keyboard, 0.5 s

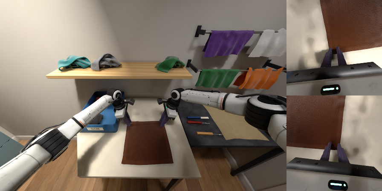R 129 560 413, -22 97 1, 1 0 100, 26. L -98 560 410, 22 97 0, 0 0 -100, 20. Base. Head 0 38. Camera 577, 0 61 79, 100 0 0

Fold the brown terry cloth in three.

R> f1 x7 L> w1 x6
